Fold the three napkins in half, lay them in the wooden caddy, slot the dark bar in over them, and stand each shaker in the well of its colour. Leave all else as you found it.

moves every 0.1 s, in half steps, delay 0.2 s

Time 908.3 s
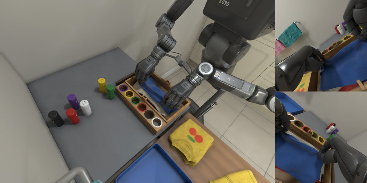C551 R522640377489599489425485436000t514547621i517558625m504555625r487551622l472553609e554609476 L548641346461587472566548557000t516449620i526443626m503446624r487450622l473447610e652607333

hold
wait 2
R502500501 L500500500
L499502502
R503502502 L499504502
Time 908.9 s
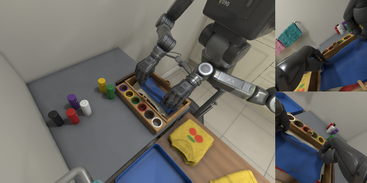C551 R522640377489599489425484436000t514547621i517558625m504555625r487551622l472553609e554609476 L548641346461587472566548557000t516449620i526443626m503446624r487450622l473447610e652607333

R504504505501500498500 L500504500501500498500
R506506506 L500504500
R504504505501500498500 L498504499501500498500
R505504503501500498500 L498506499501500498500
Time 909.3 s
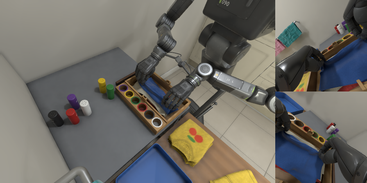C551 R522641378489599489425485436000t514547621i517558625m504555625r487551622l472553609e555609477 L548642346461588472567548557000t516449620i526443626m503446624r487450622l473447610e652607333

R505504503 L498506499501500498500
R507506504501500498500 L500504500501500498500
R505504503501500498500 L500504500501500498500
R504504505
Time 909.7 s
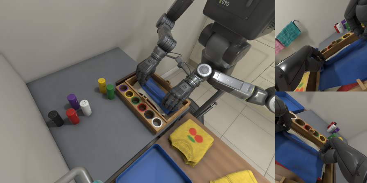C551 R523642378491599490425486436000t514547621i517558625m504555625r487551622l472553609e555609477 L548643346462588473567547558000t517449620i526443626m503446624r487450622l473447610e652607333

R502502504501500498500 L500502500501500498500
hold
hold
hold
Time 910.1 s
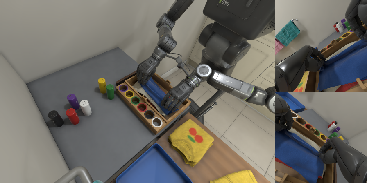C551 R524643379492599491424487436000t514547621i517558625m504555625r487551622l472553609e556610478 L548644346463589473568546558000t517449620i526443626m503446624r487450622l473447610e652607333

R498500499 L498500499
R497500498 L497500498
R494498494 L495500497
R493498493 L495498497
R491498492 L494498494
